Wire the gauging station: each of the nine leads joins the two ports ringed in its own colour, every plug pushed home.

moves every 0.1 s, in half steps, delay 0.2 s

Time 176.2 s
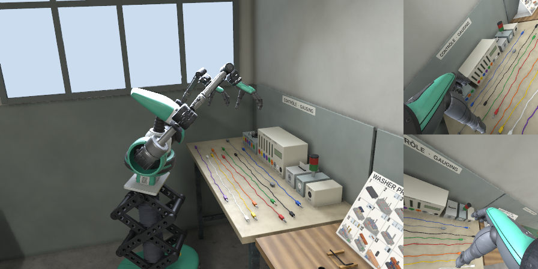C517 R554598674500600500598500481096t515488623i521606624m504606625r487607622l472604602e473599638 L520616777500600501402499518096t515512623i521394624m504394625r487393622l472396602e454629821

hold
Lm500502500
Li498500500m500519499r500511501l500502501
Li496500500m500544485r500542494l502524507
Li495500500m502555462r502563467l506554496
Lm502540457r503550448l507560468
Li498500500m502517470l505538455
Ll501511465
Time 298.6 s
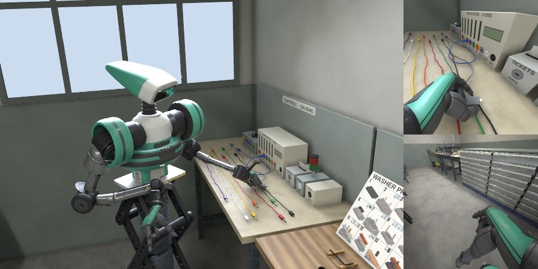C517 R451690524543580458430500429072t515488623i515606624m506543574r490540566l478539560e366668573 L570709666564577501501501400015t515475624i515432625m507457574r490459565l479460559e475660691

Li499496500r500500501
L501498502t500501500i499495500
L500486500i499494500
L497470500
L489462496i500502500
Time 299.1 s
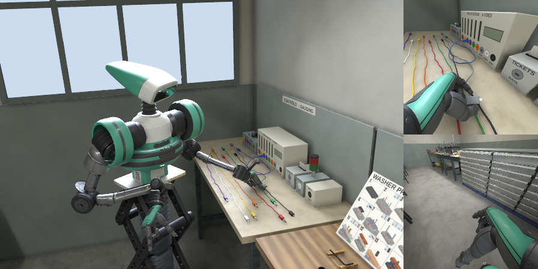C517 R451690524543580458430500429072t515488623i515606624m506543574r490540566l478539560e366668573 L570709666564577501501501400017t515475624i515429625m507457574r490460566l478461560e475660692

L479462494
L475478493
L476494494
L485504495i500501500
Le503498503
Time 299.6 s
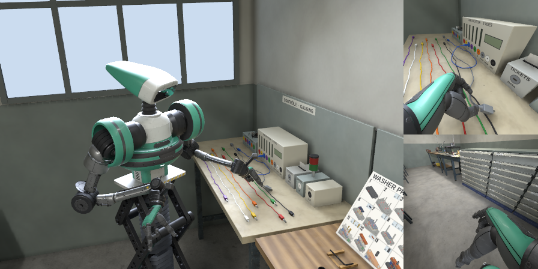C517 R451689524543580458430500429072t515488623i515606624m506543574r490540566l478539560e366668573 L566701665564577501501501400017t515475624i515430625m507457574r490460566l478461560e471658693

hold
hold
L512498495501506507500t500504500i500497500
L522498492502514514500
L526498491504522520500
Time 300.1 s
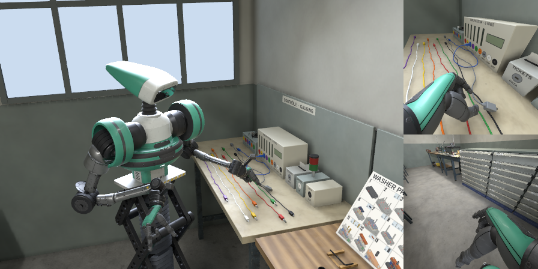C517 R451689524543580458430500429072t515488623i515606624m506543574r490540566l478539560e366668573 L565702664564577501501501400017t515475624i515430625m507457574r490460566l478461560e472658693

L523498493504526523500
L522496494505526524500
L519498494505526524500e533478519
L519500494504528523500e533476519
L519502494502528524500
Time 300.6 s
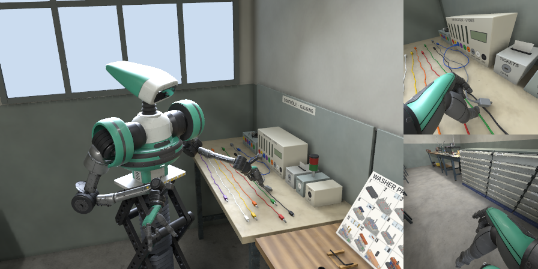C517 R451689524543580458430500429072t515488623i515606624m506543574r490540566l478539560e366668573 L570702662548588493481503402022t515479624i515427625m507457574r490460566l478461560e480655697

L522512494504524523500
L522520494504520517500
L517524496502512509500
L509520498
L502512499
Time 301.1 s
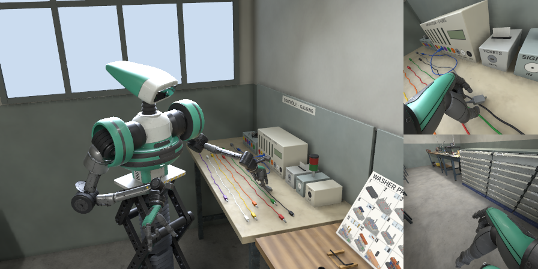C517 R451689524543580458430500429072t515488623i515606624m506543574r490540566l478539560e366668573 L575705661529595489460501408022t515479624i515427625m507457574r490460566l478461560e487652699

hold
L500500500
hold
Lt500497500i500503500
Lt500495500i500505500
Lt500495500i500505500
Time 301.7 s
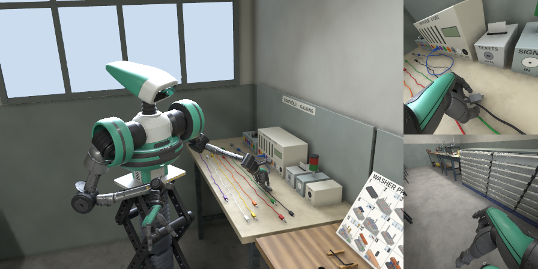C517 R451689524543580458430500429072t515488623i515606624m506543574r490540566l478539560e366668573 L575708660528595488459501409022t515479624i515427625m507457574r490460566l478461560e487652698

Lt500496500i500505500
Lt500496500i500505500
Li500505500
Lt500496500i501505500
Lt500496500i501505500
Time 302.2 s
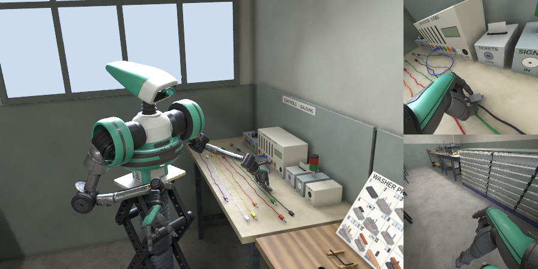C517 R451689524543580458430500429072t515488623i515606624m506543574r490540566l478539560e366668573 L575707661528595488459501409011t515472624i515435626m507457574r490460566l478461560e487652698

Lt500496500i501505500
Lt500501500
Lt500494499i500507498m500500499r500500499l501500499
Lt501487496i502513495m500500497r500500497l501500497
Lt502480493i503517493
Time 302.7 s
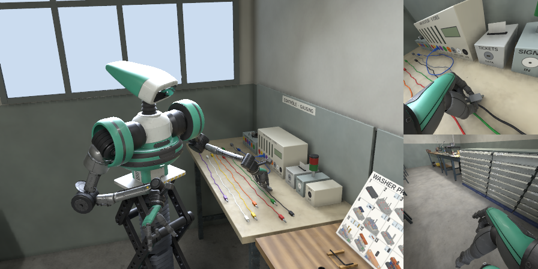C517 R451689524543580458430500429072t515488623i515606624m506543574r490540566l478539560e366668573 L575707661528595488459501409007t515471625i516440626m507457574r490460566l479461560e487652698

Lm500500497r500500497l501500497
Lt502481494i503517494m500500497r500500497l501499497
Li503518493m500500497
Lm500500497r500500497l500500498
Lm500500497l500500498
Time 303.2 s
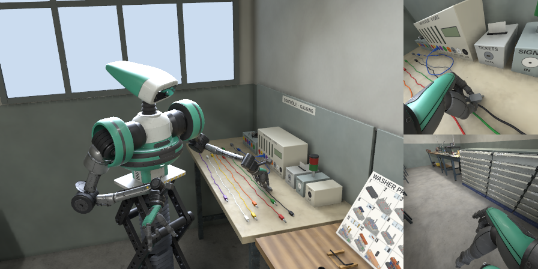C517 R451689524543580458430500429072t515488623i515606624m506543574r490540566l478539560e366668573 L575708661528595488459501409004t515468624i517441626m507457569r490460561l479460555e487652698

L500490500m500500497r500499497l500500498
L500474500
L500458500496498501500m500499497r500499498l500499499e501492507
L498448501486492499500e492494507
L501450504476488497500
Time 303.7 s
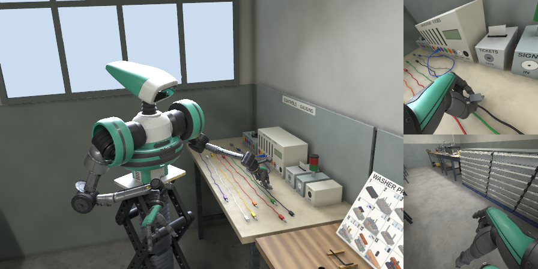C517 R451689524543580458430500429072t515488623i515606624m506543574r490540566l478539560e366668573 L575703661528595488460500408004t515468624i518441626m507456565r490459558l479460552e487652699

L500464506469484498500m500499499r500499499l500499499
L501476507466484498500
L504484507465484496500
L505486509465482496500t503482494r499499499
L505488509465482496500e476516484
